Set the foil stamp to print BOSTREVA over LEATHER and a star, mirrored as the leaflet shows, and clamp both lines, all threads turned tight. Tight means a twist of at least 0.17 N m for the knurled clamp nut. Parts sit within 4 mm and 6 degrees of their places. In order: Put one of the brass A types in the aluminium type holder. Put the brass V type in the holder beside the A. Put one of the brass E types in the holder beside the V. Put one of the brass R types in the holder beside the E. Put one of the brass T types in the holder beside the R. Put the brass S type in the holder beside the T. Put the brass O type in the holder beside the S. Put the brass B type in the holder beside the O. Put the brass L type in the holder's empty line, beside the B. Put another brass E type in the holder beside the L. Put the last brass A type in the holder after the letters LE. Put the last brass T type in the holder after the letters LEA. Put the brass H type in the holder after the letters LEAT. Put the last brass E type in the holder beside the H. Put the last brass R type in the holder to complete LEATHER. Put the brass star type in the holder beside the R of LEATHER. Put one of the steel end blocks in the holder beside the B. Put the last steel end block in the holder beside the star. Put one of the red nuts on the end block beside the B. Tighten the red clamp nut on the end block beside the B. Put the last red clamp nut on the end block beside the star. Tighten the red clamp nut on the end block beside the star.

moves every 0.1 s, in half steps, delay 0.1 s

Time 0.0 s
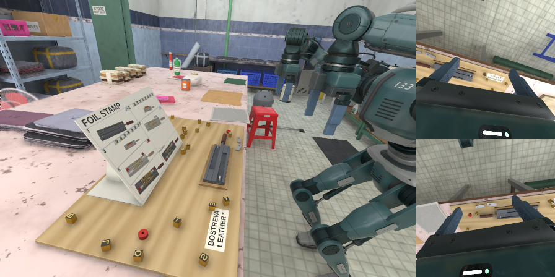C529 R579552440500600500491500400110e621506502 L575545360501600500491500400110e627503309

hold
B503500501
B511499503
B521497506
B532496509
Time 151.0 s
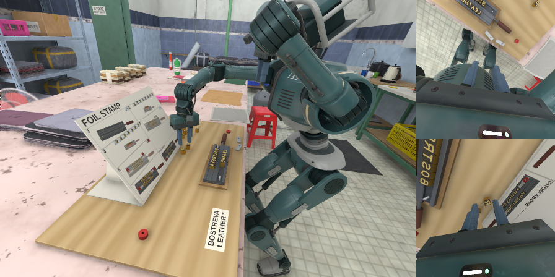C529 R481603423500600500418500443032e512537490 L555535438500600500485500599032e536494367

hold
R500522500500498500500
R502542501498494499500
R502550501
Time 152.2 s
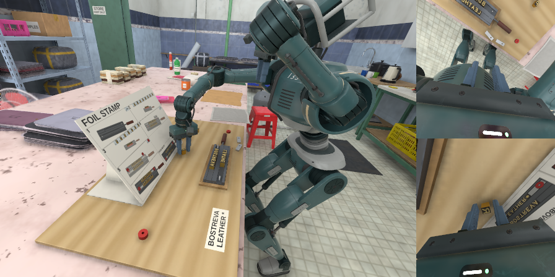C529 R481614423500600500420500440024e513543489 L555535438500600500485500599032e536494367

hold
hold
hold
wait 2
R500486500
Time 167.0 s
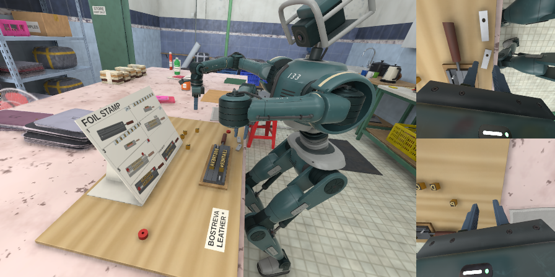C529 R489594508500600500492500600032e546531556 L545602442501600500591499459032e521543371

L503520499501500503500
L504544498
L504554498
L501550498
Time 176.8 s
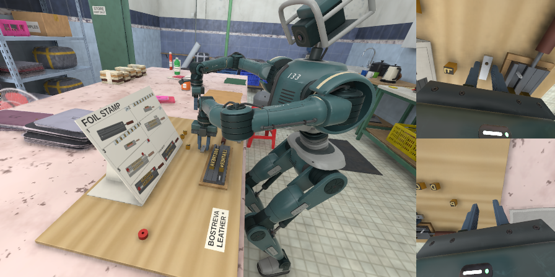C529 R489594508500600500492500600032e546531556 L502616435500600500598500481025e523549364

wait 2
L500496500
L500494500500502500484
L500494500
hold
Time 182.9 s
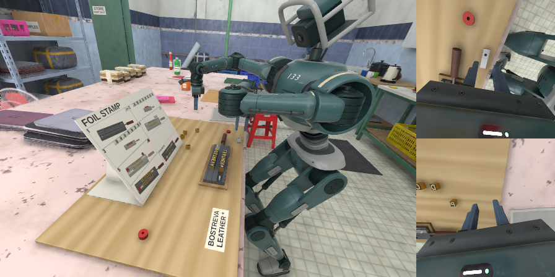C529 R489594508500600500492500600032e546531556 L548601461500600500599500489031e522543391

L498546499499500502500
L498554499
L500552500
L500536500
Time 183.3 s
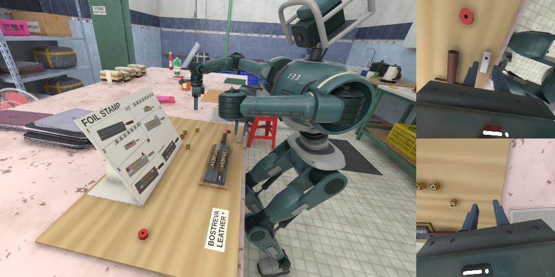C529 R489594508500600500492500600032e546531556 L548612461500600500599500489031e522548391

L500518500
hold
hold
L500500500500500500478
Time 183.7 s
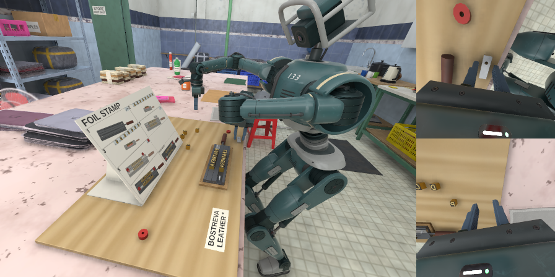C529 R489594508500600500492500600032e546531556 L548614461500600500599500489031e523550391

hold
hold
hold
hold
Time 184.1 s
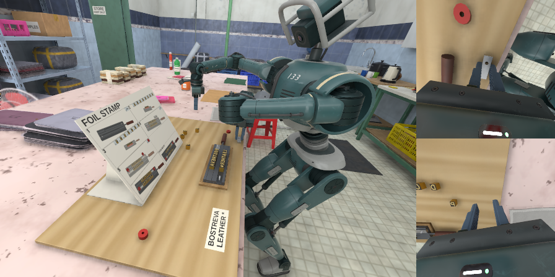C529 R489594508500600500492500600032e546531556 L548614461500600500599500489017e523550391

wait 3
L500488500
L499474497
L496454491500498500500
L493442480500492500500
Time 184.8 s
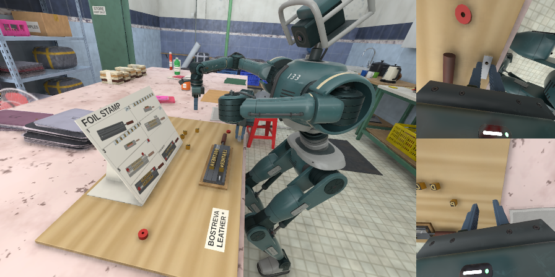C529 R489594508500600500492500600032e546531556 L548611461500600500599500489017e522547390

L483452453500472500500
L473468430500450500500
L468482415501426498500
L469492413501408498500
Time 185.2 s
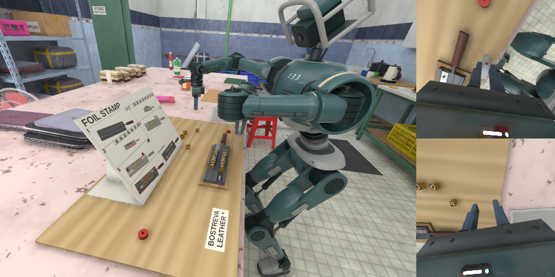C529 R489594508500600500492500600032e546531556 L543601449499600500599501517017e521543374

L470498414498400499500
L468498415498396499500
L468500415500396500500
L469502413500396500500
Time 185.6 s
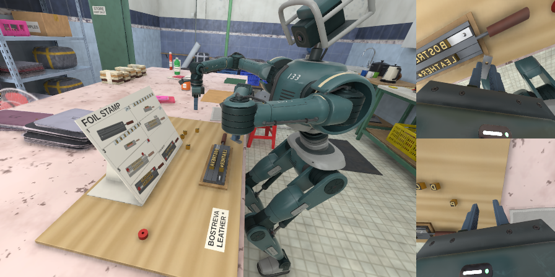C529 R489594508500600500492500600032e546531556 L536601430500600500559500581017e525544353

L469502413501396498500
L467502412501394498500
L469504413498394499500
L469502413498396499500
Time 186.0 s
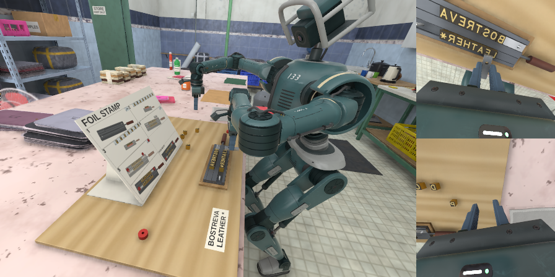C529 R489594508500600500492500600032e546531556 L529601411500600501484499599017e535545334

L466502414500396500500e558492427
L468502415500396500500
L470502419500402500500
L472502427500412500500
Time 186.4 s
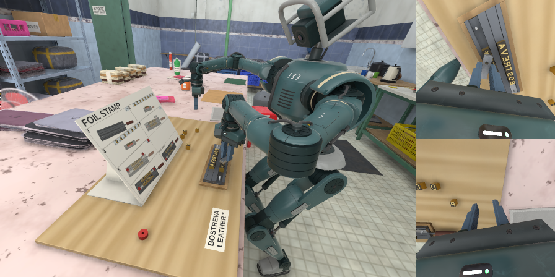C529 R489594508500600500492500600032e546531556 L523602392500600500419499558017e548544319

L480502445498436499500
L488502468498460499500
L494500485500482500500
hold
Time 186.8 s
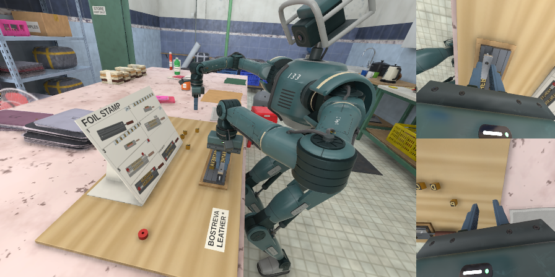C529 R489594508500600500492500600032e546531556 L519602382500600500402500519017e553545315

L500500500500500500500
hold
hold
L499508502
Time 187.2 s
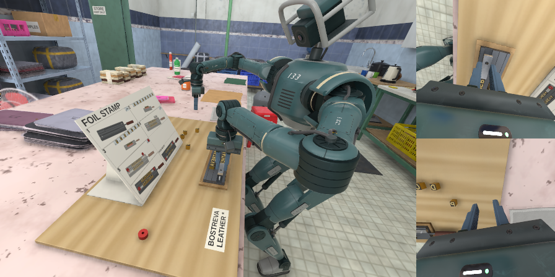C529 R489594508500600500492500600032e546531556 L519602382500600500402500518017e553545315

L499518502
L497518501
L498514499
L500514500
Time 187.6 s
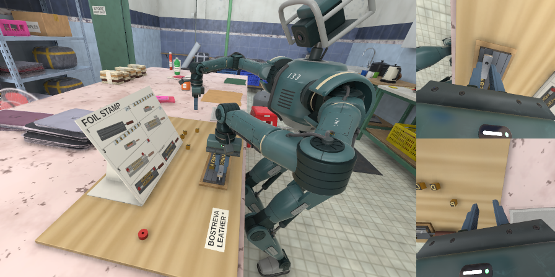C529 R489594508500600500492500600032e546531556 L518605382500600500402500519017e553546316

L500516500
L500514500
L502514501
L502514501
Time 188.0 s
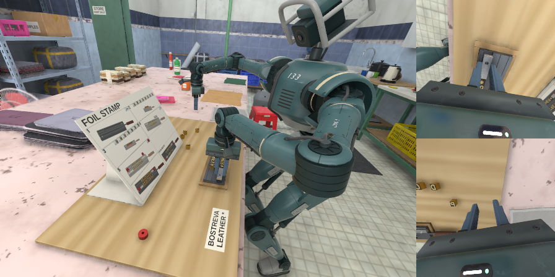C529 R489594508500600500492500600032e546531556 L519609382500600500402500519017e553548316

L500512500
hold
hold
L500500500
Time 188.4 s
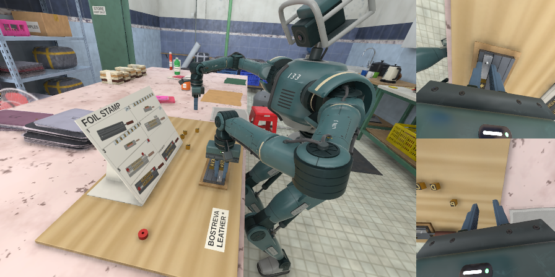C529 R489594508500600500492500600032e546531556 L518611382500600500402500519017e553548316

hold
L500500500498500499510
L500500500498500499507
L500500500500500500500
hold
L500498500
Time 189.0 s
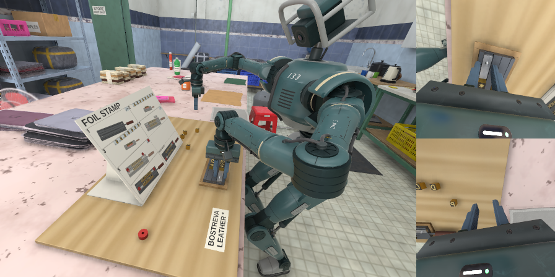C529 R489594508500600500492500600032e546531556 L518611382500600499402500519024e553549316

L500486500
L500472504
L506458526502506501500e482476511
L512452553502516501514e465480526
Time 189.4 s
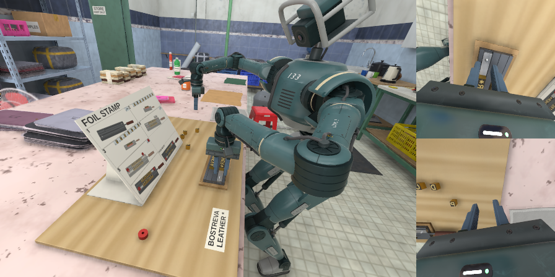C529 R489594508500600500492500600032e546531556 L519605385500600500402500520024e551546317

L515462582502538501500e445488545
L521478604504560500500
L525492613502580501500
L524496612501592503500
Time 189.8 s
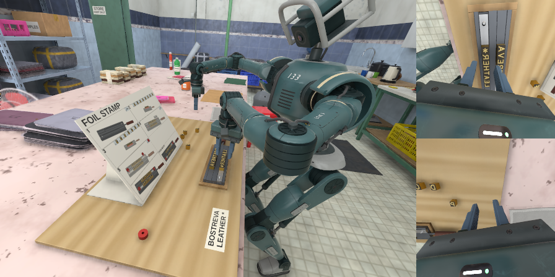C529 R489594508500600500492500600032e546531556 L523600405499600502419499559038e537545330

L524500612497598501500
L524502612496598500500
L525504613497600501500
L526504612500600500500
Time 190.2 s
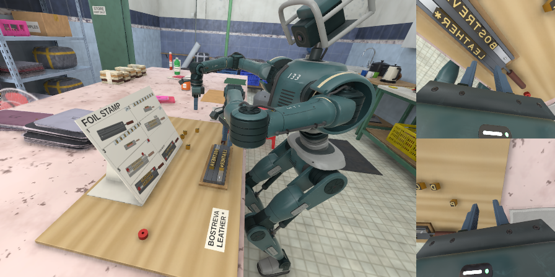C529 R489594508500600500492500600032e546531556 L529600430500600499481501598038e524545355

L524504612505598503500
L523504614512598507500
L523504618519598515500
L521504618527596522500
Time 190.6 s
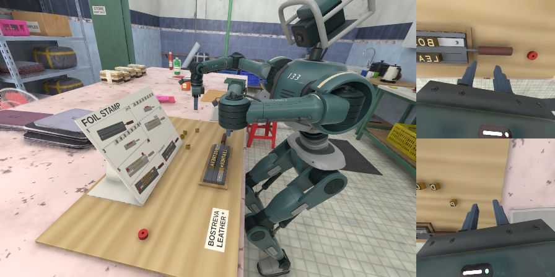C529 R489594508500600500492500600032e546531556 L534601458495599510561494579038e521546377

L519502612531590527500
L516500601533580530500e503500536
L510498575528556527500e503502520
L506498547519534520500e501502510
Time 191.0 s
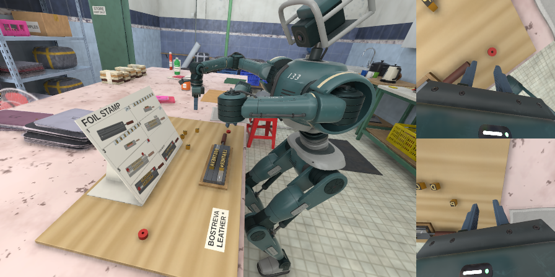C529 R489594508500600500492500600032e546531556 L537601476488594533592498540038e522546387

L502498522510516510500
hold
hold
hold
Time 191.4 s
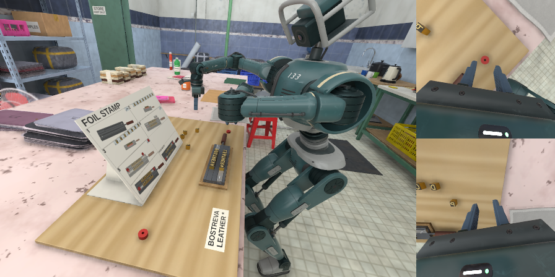C529 R489594508500600500492500600032e546531556 L538601479487592537594500533038e522546387

L498526508503500499500
L496552516
L493558521
L493552521
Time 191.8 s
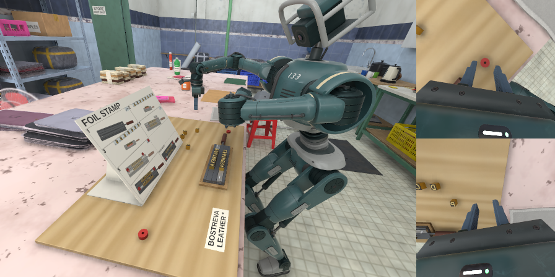C529 R489594508500600500492500600032e546531556 L537609482487591538594499533038e523551389

L497536514
L498520508
hold
hold
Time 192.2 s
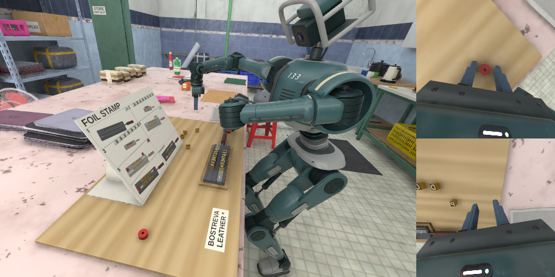C529 R489594508500600500492500600032e546531556 L536615484487591538594500533038e524554391

L500500500502500501477
L500500500
hold
hold
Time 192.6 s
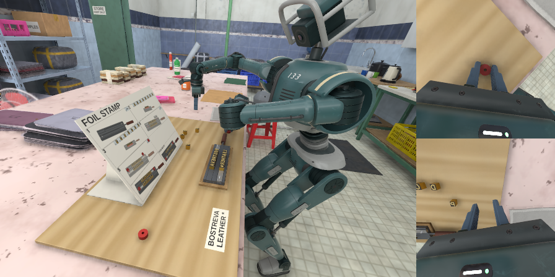C529 R489594508500600500492500600032e546531556 L536615484486591539594500533023e524555391

hold
hold
L500484500500500500490
L498466496
L491444479498496499500
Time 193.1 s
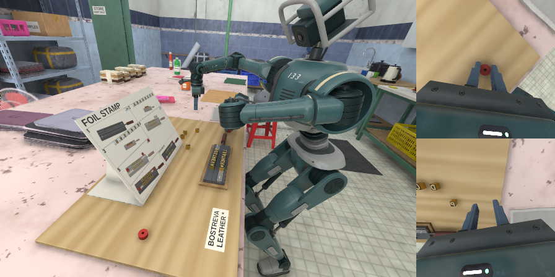C529 R489594508500600500492500600032e546531556 L536611484486591539594500533023e523553391

L483432453497488498500
L468448418495470497500
L457476389496452495500
L452494374496432495500
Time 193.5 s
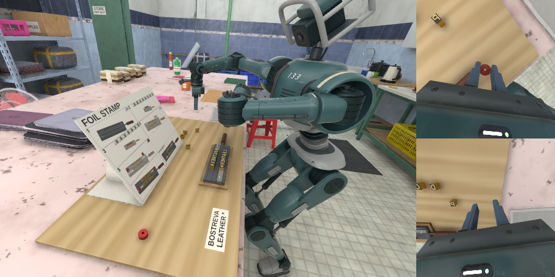C529 R489594508500600500492500600032e546531556 L530601468481592534585499552023e521547376

L449502370494420499500e505488413
L454504378496420502500
L458504391500426504500
L470504419502444504500
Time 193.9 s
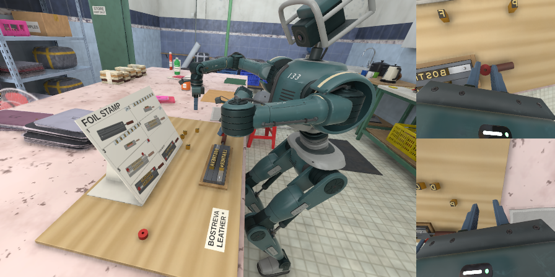C529 R489594508500600500492500600032e546531556 L519601439464592515538500593023e523546359

L482504451501466503500
L490502476499484502500
hold
hold
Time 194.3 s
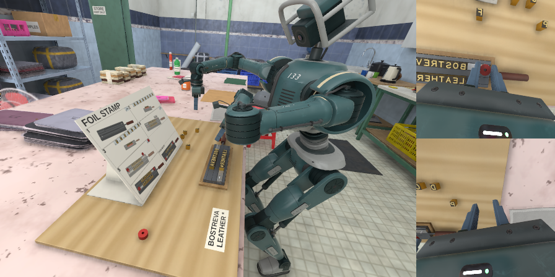C529 R489594508500600500492500600032e546531556 L517601435462592511528500596023e525547355

hold
L501508498501500503500
L501518498
L501522498501500503500
L500522500
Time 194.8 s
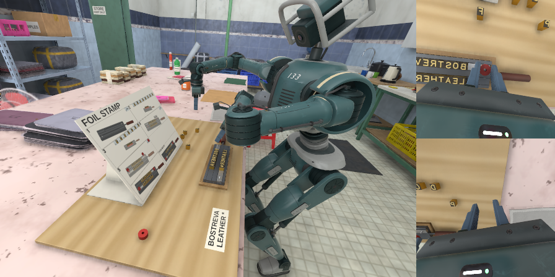C529 R489594508500600500492500600032e546531556 L517604434460591511528500596023e525548355

L500518500
L500512500
L500510500
L500510500
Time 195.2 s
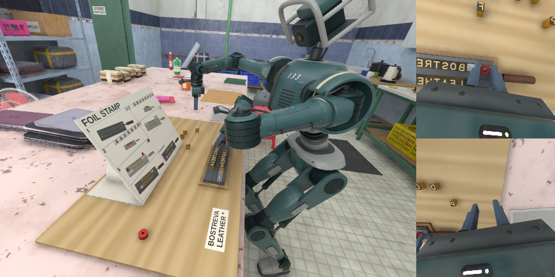C529 R489594508500600500492500600032e546531556 L517607434460591512528500596023e525550355

L500508500
L500504500
hold
hold
L501502503500540500500
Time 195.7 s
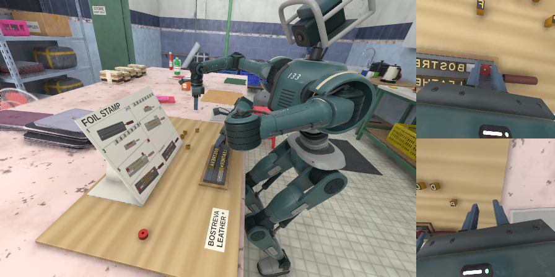C529 R489594508500600500492500600032e546531556 L517608434460591512528500596023e525551355

L502502504500580500500e516470443
L504502505500596500500
L505502503498596499500e516452456
L504502500498592499500
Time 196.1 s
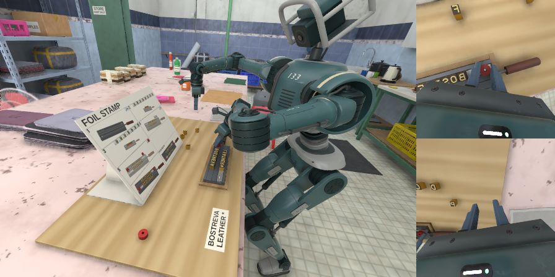C529 R489594508500600500492500600032e546531556 L518608435476591534581500559022e529543343

L504502500499586502500
L504502500499584502500
L504502498499584502500
L504504498498586503500
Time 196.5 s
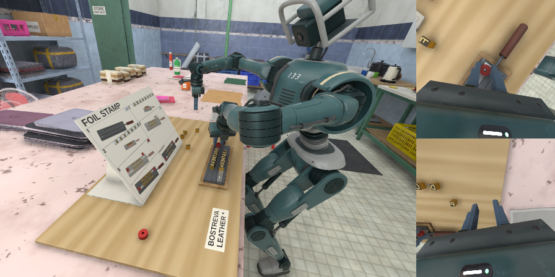C529 R489594508500600500492500600032e546531556 L519608436498591542600499506022e530539341

L502502497498564503500
L501502498499530502500
hold
hold
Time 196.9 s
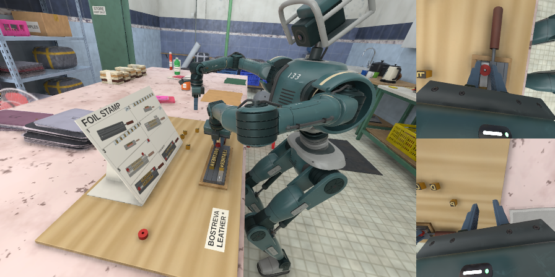C529 R489594508500600500492500600032e546531556 L519608436513590540595500469022e529541343

L499502497499500502510
L499502497499500502509
hold
hold
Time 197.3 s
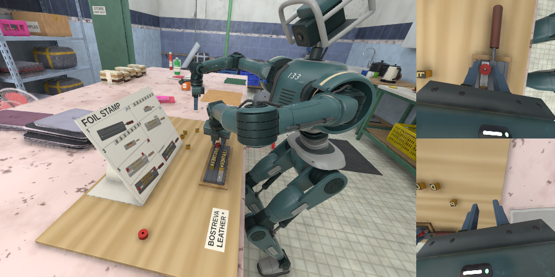C529 R489594508500600500492500600032e546531556 L519608435513591540595500469031e529541342

hold
L500500500491500504500
L498502499477500508500
L498502496466500511500
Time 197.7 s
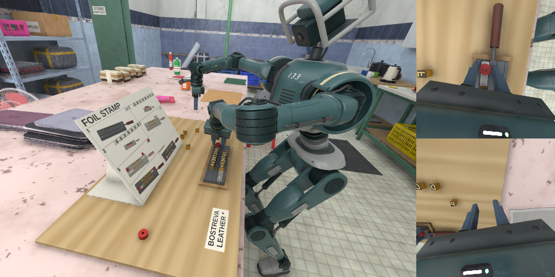C529 R489594508500600500492500600032e546531556 L519609435509595530595500469031e528538346

L498500496461498512500
L498500495461498512500
L498500496464500512500
L499502497474486509500
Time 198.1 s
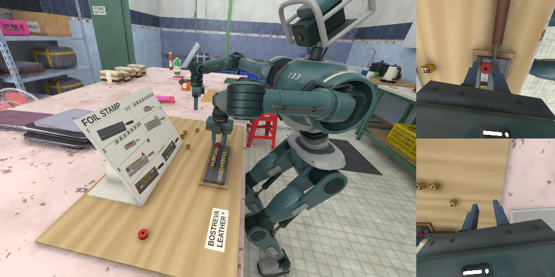C529 R489594508500600500492500600032e546531556 L519609434501600502596500471031e523530360

L500500500489462503500e497484526
L500500500498432499500
L500500500501404498500
L500500500502388501500
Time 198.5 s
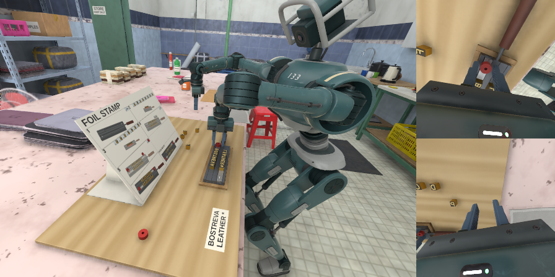C529 R489594508500600500492500600032e546531556 L519609434500600500596500528031e523528364

L500500500502384501500e501490503
L500500500501384498500
L500500500501384498500
L500500500500384500500
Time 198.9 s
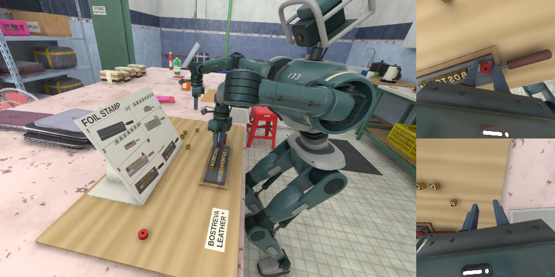C529 R489594508500600500492500600032e546531556 L519609434500600500540500592031e523527364

L500500500500386500500
L500500500501386498500e501492503
L500500500503384499500
L500500500500398500500
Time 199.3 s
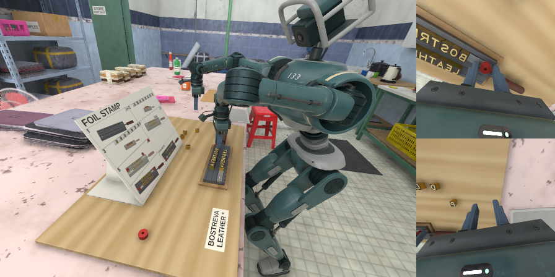C529 R489594508500600500492500600032e546531556 L519609434500600500466500594031e523526364

L500500500500424500484
L500500500500452500500
hold
hold
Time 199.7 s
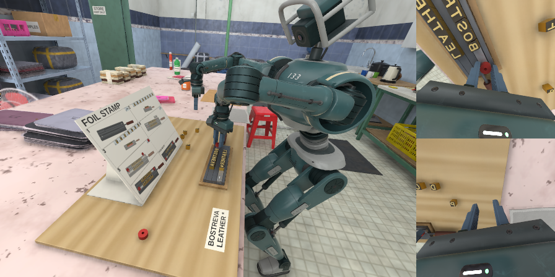C529 R489594508500600500492500600032e546531556 L519609434500600500433500574024e523525365

L500500500500500500500
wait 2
L500500500500524500500
L500500500500552500500
L500500500500582500500
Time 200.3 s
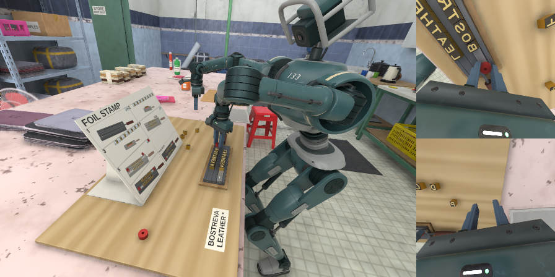C529 R489594508500600500492500600032e546531556 L519609434500600500455500589024e523526364

L500500500500604500500
L500500500499614502500e500500500
L500500500499616502500
L500500500499616502500
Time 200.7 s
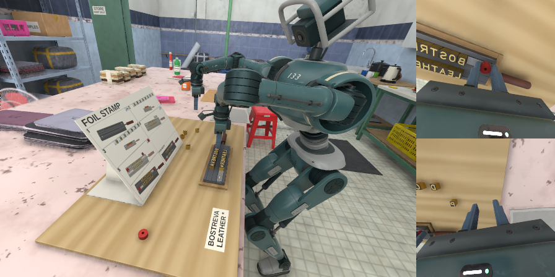C529 R489594508500600500492500600032e546531556 L519609434500600500527500596024e523527364

L500500500497616501500
L501500498497616501500
L501500498497616501500
L501500498499616502500
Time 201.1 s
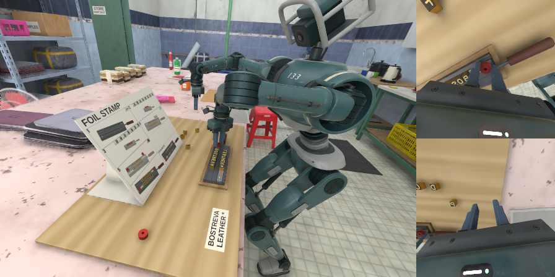C529 R489594508500600500492500600032e546531556 L519609434500600500591500541024e523528364

L499500497500616500500
L499500497497614501500e500500500
L499500497497616501500
L498500499497616501500
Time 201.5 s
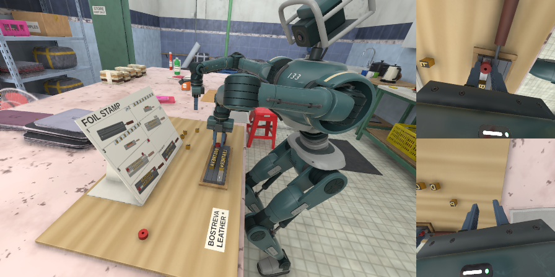C529 R489594508500600500492500600032e546531556 L519609434500600500590500457024e523529363

L498500499499616502500
L498500499499616502500e500500500
L498500499499614502500
L498500499499614502500
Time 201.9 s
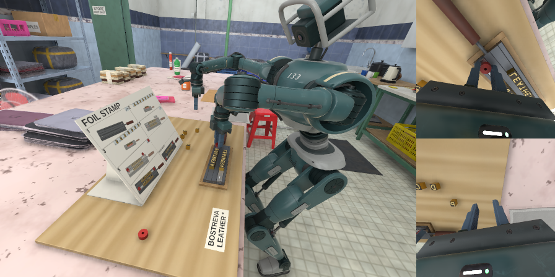C529 R489594508500600500492500600032e546531556 L519609434500600500525500403024e523530363

L498500499499616502500
L498500499499616502500
L498500499497616501500
L498500499497616501500e500496504
